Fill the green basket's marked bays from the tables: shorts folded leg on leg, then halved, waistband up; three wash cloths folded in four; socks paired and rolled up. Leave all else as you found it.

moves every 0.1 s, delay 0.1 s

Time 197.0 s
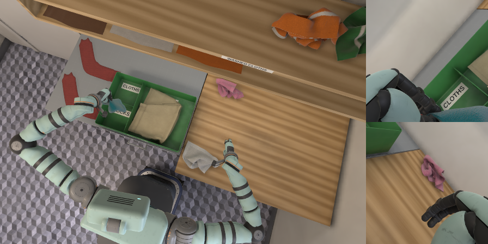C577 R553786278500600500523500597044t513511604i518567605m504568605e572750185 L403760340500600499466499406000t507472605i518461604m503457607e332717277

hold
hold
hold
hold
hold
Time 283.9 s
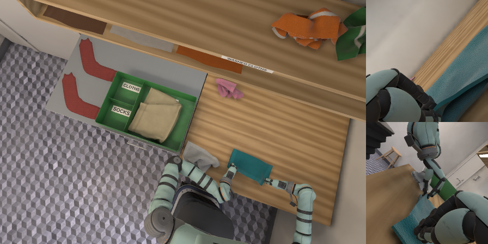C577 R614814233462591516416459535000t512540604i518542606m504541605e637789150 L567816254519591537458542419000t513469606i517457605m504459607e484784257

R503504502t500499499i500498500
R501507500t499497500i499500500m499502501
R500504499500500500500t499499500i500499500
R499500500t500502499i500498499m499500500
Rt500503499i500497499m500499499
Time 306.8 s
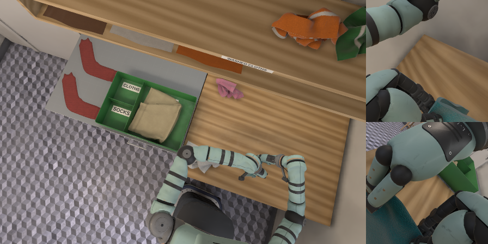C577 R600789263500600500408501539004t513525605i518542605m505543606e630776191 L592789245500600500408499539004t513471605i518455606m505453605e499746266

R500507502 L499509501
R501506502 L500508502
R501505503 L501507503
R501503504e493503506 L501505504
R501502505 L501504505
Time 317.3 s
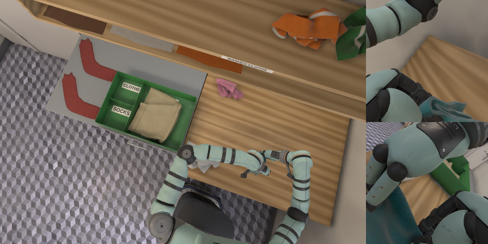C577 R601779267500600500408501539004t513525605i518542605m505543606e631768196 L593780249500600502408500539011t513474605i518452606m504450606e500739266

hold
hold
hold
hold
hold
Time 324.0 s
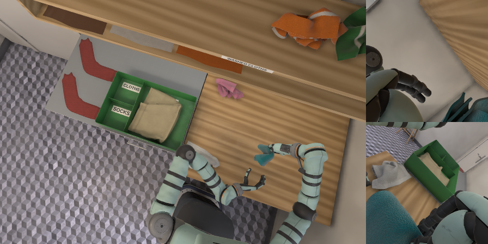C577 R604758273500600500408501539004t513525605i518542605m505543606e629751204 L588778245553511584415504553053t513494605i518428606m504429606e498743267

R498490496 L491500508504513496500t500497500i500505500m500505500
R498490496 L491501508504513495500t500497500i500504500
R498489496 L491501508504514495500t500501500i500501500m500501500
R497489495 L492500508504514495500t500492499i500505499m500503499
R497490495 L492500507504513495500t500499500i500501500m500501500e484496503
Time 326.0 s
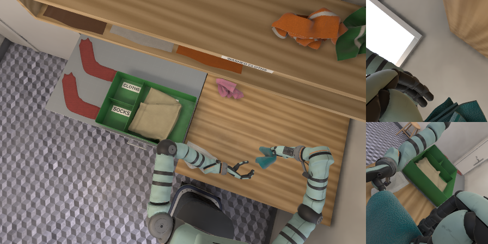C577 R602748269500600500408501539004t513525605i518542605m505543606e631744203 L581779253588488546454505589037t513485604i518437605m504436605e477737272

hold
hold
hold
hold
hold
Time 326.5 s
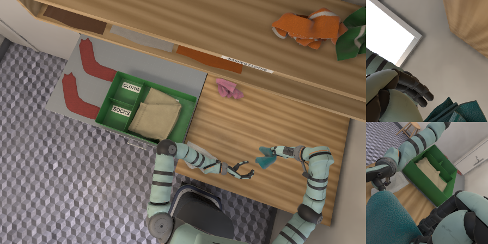C577 R602748269500600500408501539004t513525605i518542605m505543606e631744203 L581779253588488546454505589037t513485604i518437605m504436605e477737272

L507497503
L514496506
L516496507
L516497507
L516496508e515499498
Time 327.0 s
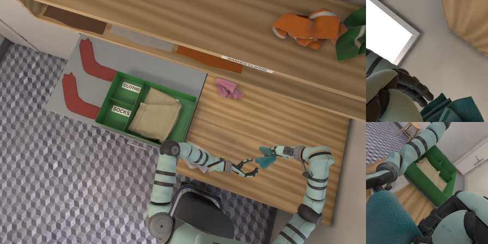C577 R602748269501600500408501539004t513525605i518542605m505543606e631744203 L586778256588488546454505589037t513485604i518437605m504436605e480737272

L515496507
L508497504
L502497500
hold
hold
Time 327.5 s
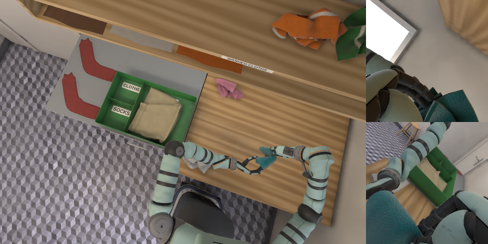C577 R602748269500600500408501539004t513525605i518542605m505543606e631744203 L592777259588488546454505589037t513485604i518437605m504436605e485737271

hold
Lt500495500i500504500m500504500
hold
Lt500495500i500504500m500504500
Lt500496500i500504500m500504500
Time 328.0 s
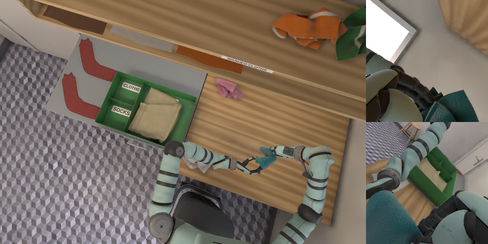C577 R602748269500600500408501539004t513525605i518542605m505543606e631744203 L592777259588488546454505589031t513482605i518439605m504438605e485737271

Lt500496500i500504500m500504500
Lt500496500i500504500m500504500
Lt500496500i500504500m500504500
Lt500496500i500504500m500504500
Lt500496500i500504500m500504500
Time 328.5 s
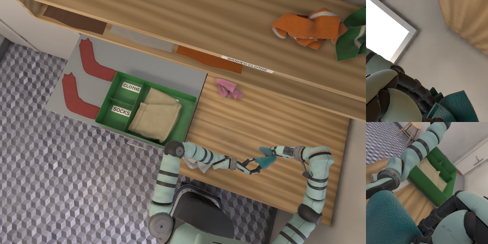C577 R602748269500600500408501539004t513525605i518542605m505543606e631744203 L592777259588488546454505589019t513477605i518445605m504444605e485737271

Lt500495500i500504500m500504500
Lt500495500i500504500m500504500
Lt500495500i500505500m500504500
Lt500495500i500505500m500504500
Lt499495500i500505500m500505500
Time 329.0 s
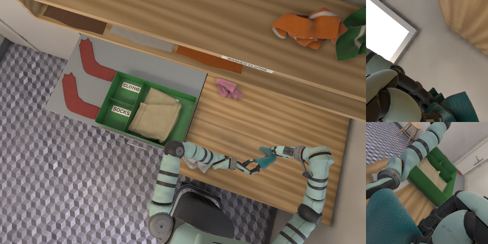C577 R602748269500600500408501539004t513525605i518542605m505543606e631744203 L592777259588488546454505589005t513469605i518452605m504451605e485737271

Lt500495500i500505500m500505500
Lt500494500i500506499m500505500
Lt500492499i500507498m500506500
Lt500495499i499507498m500506499
Li499502499
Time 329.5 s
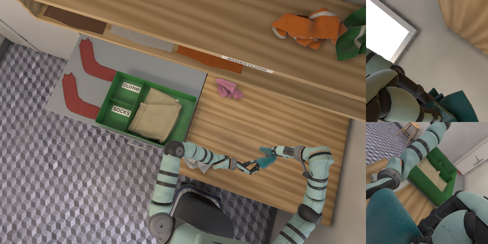C577 R602748269500600500408501539004t513525605i518542605m505543606e631744203 L592777259588488546454505589000t513468606i519456606m504456607e485737271

Lt501482495i498510497m500507497
Lt503470488i498516492m501510494
Lt505460480i497523488m501514492
hold
hold
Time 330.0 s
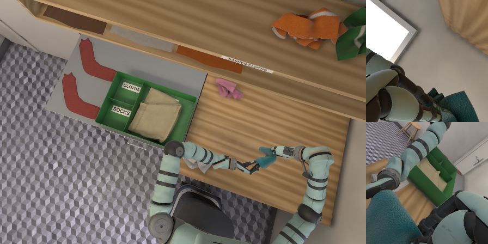C577 R602748269500600500408501539004t513525605i518542605m505543606e631744203 L592777259588488546454504589000t513466606i518457606m506456607e485737271

hold
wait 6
Rt503534484
Rt502524491i498489494m499496496
Rt500502498i500510501m499514500
Rt500486500i501525501m499522500
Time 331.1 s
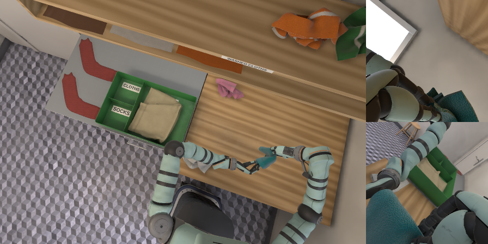C577 R602748269500600500408501539004t513525605i517542605m504543606e631744203 L592777259588488546454504589000t513466606i518458606m504457607e485737271

Rt500483499i502523499m500518499
Rt500485500i501517499m500514499
Rt500494499i500506499m500507499
Rt500499500m500503500
hold
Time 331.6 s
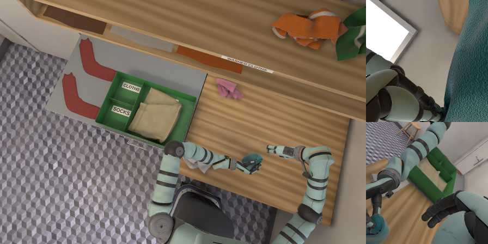C577 R602748269500600500408501539044t513511604i518568605m503568605e631744203 L592777259588488546454504589000t513466606i518458606m504457607e485737271

hold
hold
hold
hold
R503499497 L498498498497497502500
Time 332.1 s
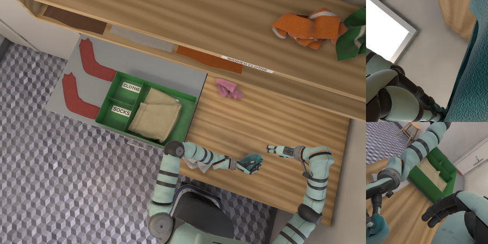C577 R602748269500600500408501539044t513511605i517568605m503568605e631744203 L592777259588488546454504589000t513466606i518458606m504457607e485737271

R508499495500502501500 L498497497494493504500
R509498494501503501500 L498497496494492505500
R509498494501503500500 L499496495494492505500
R509499494500503500500 L498496496493491505500
R510499493500503501500 L498496497492491505500
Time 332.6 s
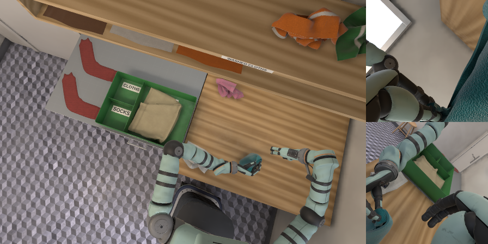C577 R607748267499600500410499543044t513511605i517568605m503568605e634745200 L591777258581500558442509581000t513466606i518458606m504457607e485735271

R510499493501503501500 L498495497492490505500
R509498493501503501500 L498494496492490506500e507487497
R509499493500503501500e502505496 L497495496492490506500e508485496
R508499493500503500500 L497494497492490506500
R508499493501503500500 L497494498492489506500
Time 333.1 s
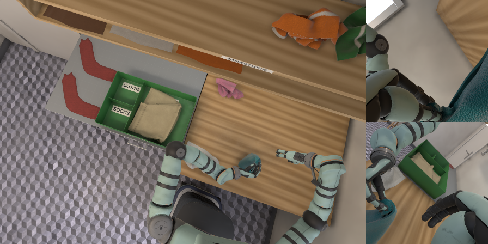C577 R612748263497600501413497548044t513511605i517568605m503568605e637747196 L590776257568519571427513567000t513466606i518458606m504457607e487729270

R508499493501503501500 L496494498492489507500
R508499493500503501500 L496493497491489507500
R507500493500503501500 L497492498491489507500
R506500493501503501500 L497492498491489506500
R506499493501504501500 L496492498491489506500e509481492
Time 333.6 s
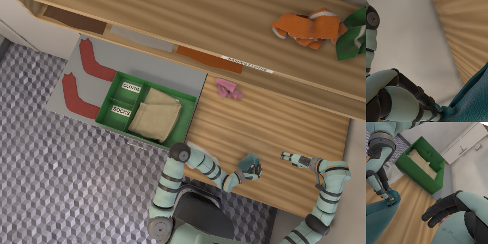C577 R617749260496600503416495554044t513511605i517568605m503568605e640749191 L588773257549539578413512548000t513466606i518458605m504457606e492721267

R505500493500504501500 L496492499491488507500
R504500493500503500500 L496491499491488507500
R504500494501503500500 L496491499491489507500
R502500494501504501500 L495491500491489507500
R501500494500504501500 L496491500491488507500
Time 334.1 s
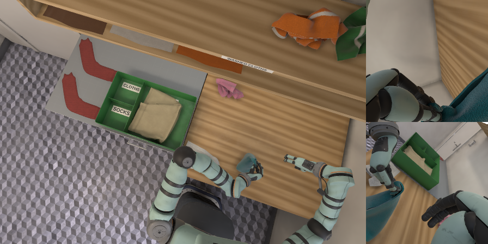C577 R621749257495600505420493559044t513511605i517568605m503568605e643751186 L586770257525557578404506526000t513466606i518458605m504457606e496710262

R501500494500503501500 L496490499491488506500
R500501494502505502500 L495490499489490502500
R499502494503507502500 L494489500488492498500
R498503493503508502500 L493488501488493494500
R498504492503508502500 L492487502488493493500e486498504
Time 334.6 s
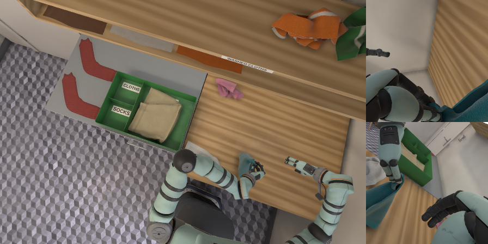C577 R621751254492599508427489567044t513511605i517568605m503568605e645754181 L583766256509573567400506507000t513466606i518458605m504457606e496703259

R498506490503508502500 L492486502488494493500e484497504
R497508489503508503500 L493484501488494492500
R496509489504508503500 L492484501488494492500
R496511489504508502500e498522485 L492483502489494493500
R496511488503508502500e497522485 L491482503489494493500
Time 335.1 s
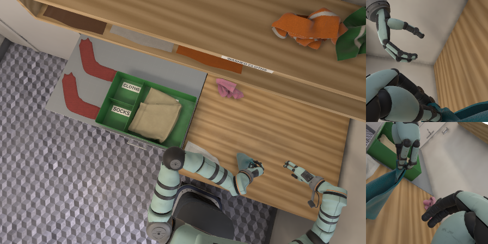C577 R621756248490598517439480577044t513511605i517568605m503568605e646763171 L580759257513586550402520492000t513466606i518458605m504457606e487701261

R496512488503508503500 L491482503489494492500
R495512488503507503500 L491482502489494493500
R494512487502507502500 L492481502489494493500
R494513487502507502500 L492481502490494493500
R495513488503507502500 L491481502490495494500
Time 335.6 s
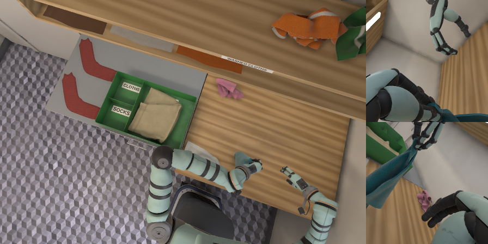C577 R618764242488596524452473584044t513511605i517568605m503568605e645775161 L576749258521592533408530475000t513466606i518458605m504457606e477700262

R495512488503506502500 L491482503490495494500
R494512488502506502500 L491482503490495494500
R494512489502506502500e489519487 L492483502491495494500
R495511490502506501500e488519488 L493484502492496494500
R497506493 L495490501
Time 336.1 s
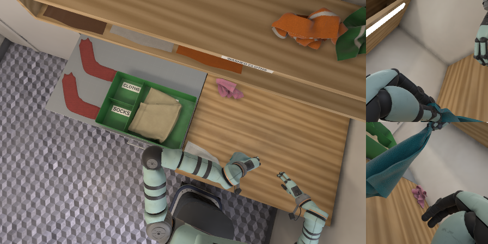C577 R616771237488595530463467587044t513511605i517568605m503568605e640785151 L573741259528594519414533462000t513466606i518458605m504457606e468699262

R498500497500501500500 L497496500499499499500
hold
hold
hold
hold
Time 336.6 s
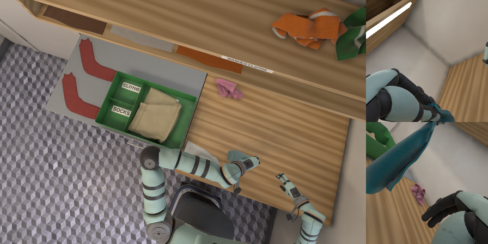C577 R616773235488594531466466588044t513511605i517568605m503568605e638788148 L572739260531594516416534459000t513466606i518458605m504457606e466699262

hold
hold
hold
hold
hold
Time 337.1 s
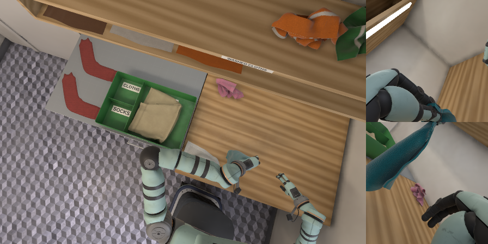C577 R616772235488594531466467588044t513511605i517568605m503568605e638788148 L572739260531594516416534459000t513466606i518458605m504457606e466699262

hold
hold
hold
hold
hold
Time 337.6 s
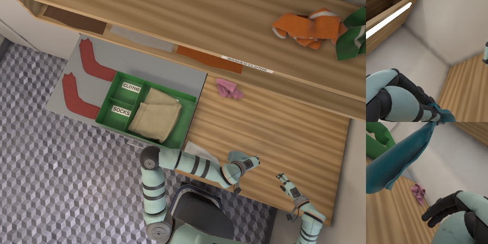C577 R616772235488594531466467588044t513511605i517568605m503568605e638788148 L572739260531594516416534459000t513466606i518458605m504457606e466699262

hold
hold
hold
hold
hold
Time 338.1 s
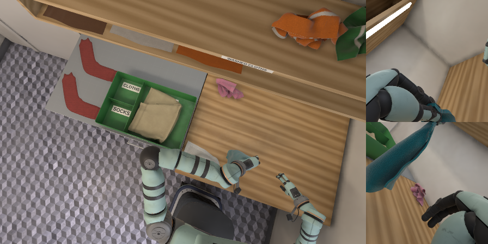C577 R616772235488594531466467588044t513511605i517568605m503568605e638788148 L572739260531594516416534459000t513466606i518458605m504457606e466699262

hold
hold
hold
hold
hold
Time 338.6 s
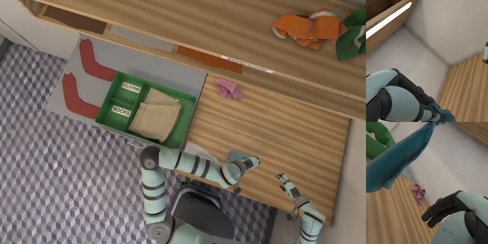C577 R616772235488594531466467588044t513511605i517568605m503568605e638788148 L572739260531594516416534459000t513466606i518458605m504457606e466699262

hold
hold
hold
hold
hold
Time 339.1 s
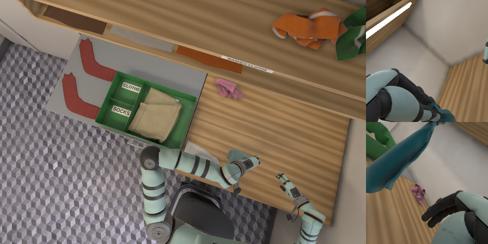C577 R616772235488594531466467588044t513511605i517568605m503568605e638788148 L572739260531594516416534459000t513466606i518458605m504457606e466699262

hold
hold
hold
hold
hold
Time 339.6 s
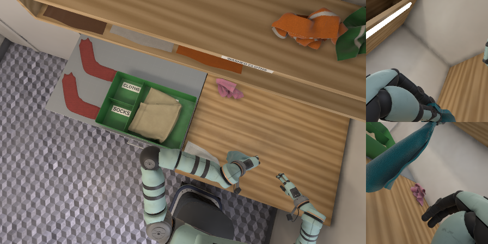C577 R616772235488594531466467588044t513511605i517568605m503568605e638788148 L572739260531594516416534459000t513466606i518458605m504457606e466699262

hold
hold
hold
hold
hold
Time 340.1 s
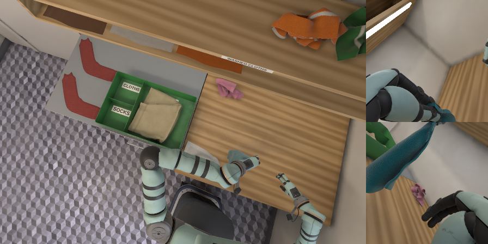C577 R616772235488594531466467588044t513511605i517568605m503568605e638788148 L572739260531594516416534459000t513466606i518458605m504457606e466699262

R495499502499503504500t500504500i500497500m500496500
R492499505497505508500t500505500m500498500
R490499507497506510500t501515498i500491499m500495499
R489499507496507511500t500503500i500498500m500499500
R489499507496508511500t500497500
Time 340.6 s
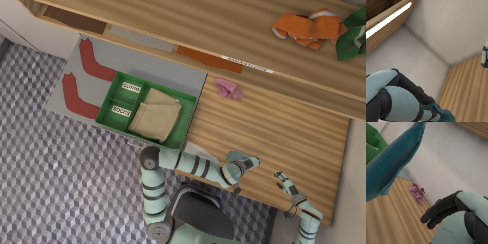C577 R612773238479593529478467592030t513520604i517562605m503564605e638788150 L572739260531594516416534459000t513466606i518458605m504457606e466699262

R489499507496508512500
R489499507496508512500
R488499507496508512500i500501500e495505510
R488499508496509513500
R488499508496509513500
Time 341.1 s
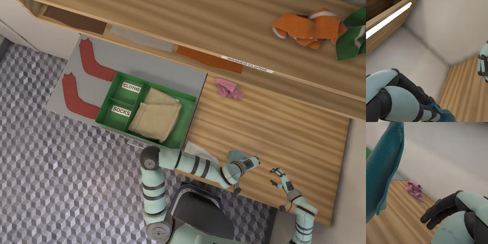C577 R606773242461589526500472596036t513515604i517564605m503564605e637788154 L572739260531594516416534459000t513466606i518458605m504457606e466699262

R488500507496508512500
R488500507496508512500
R488499507496508512500
R489499507496508512500
R489500507496508511500
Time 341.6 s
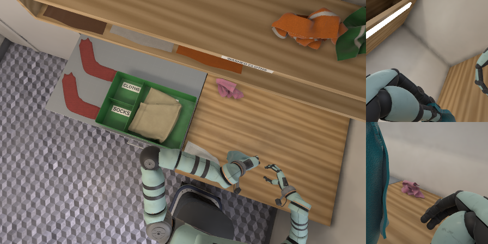C577 R600773246447581526519482596037t513515604i518564605m503564605e635790158 L572739260531594516416534459000t513466606i518458605m504457606e466699262

R490500506496508511500
R490499505496507510500
R491499505497506509500e493506508
R494499503
R498498500500501501500
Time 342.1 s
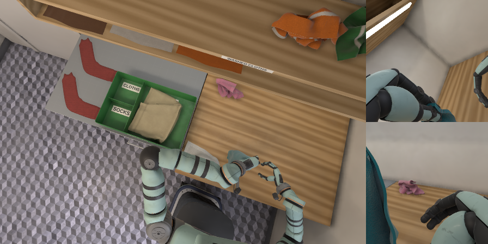C577 R594774250434570529536495593037t513515604i518564605m503564605e633792161 L572739260531594516416534459000t513466606i518458605m504457606e466699262

R499498499
hold
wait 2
R492504501
R484509503
R482511503
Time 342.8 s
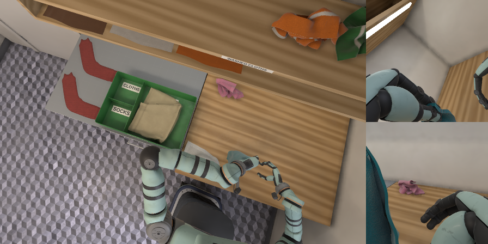C577 R593775251434570529536495593037t513515604i518564605m503564605e631793162 L572739260531594516416534459000t513466606i518458605m504457606e466699262

R482511503
R482511504
R484510503e486512505
R490506501
R496501500
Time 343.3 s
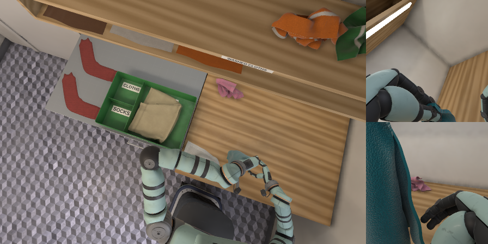C577 R584782253434570529536495593037t513515604i518564605m503564605e625799164 L572739260531594516416534459000t513466606i518458605m504457606e466699262

hold
hold
Rt500503500i500497500m500497500
Rt500505500i500495500m500495500
Ri500495500m500495500
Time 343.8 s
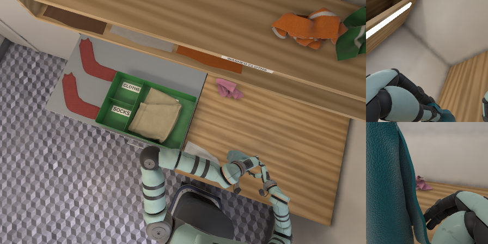C577 R583782253434570529536495593034t513516604i517563605m503563605e624800165 L572739260531594516416534459000t513466606i518458605m504457606e466699262

Rt500504500i500495500m500495500
Rt500504500i500495500m500495500
Ri500495500m500495500
Rt500504500i500495500m500495500
Rt500504500i500495500m500495500
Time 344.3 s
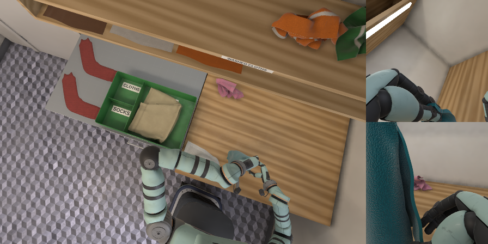C577 R583782253434570529536495593020t513522604i517555605m503555605e624800165 L572739260531594516416534459000t513466606i518458605m504457606e466699262

Rt500504500i500495500m500495500
Rt500504500i500495500m500495500
Rt500504500i500495500m500495500
Rt500504500i500494500m500494500
Rt499504500i500494500m500494500
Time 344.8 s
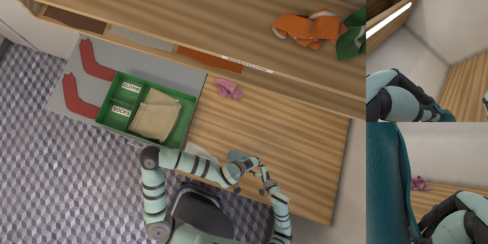C577 R583782253435570529536495593007t513527604i517547606m503547606e624800165 L572739260531594516416534459000t513466606i518458605m504457606e466699262

Rt499504500i500494499m500494500
Rt500505500i500493498m500494499
Rt500506500
Rt500507499m500496499
Rt501514495i499492497m501494497
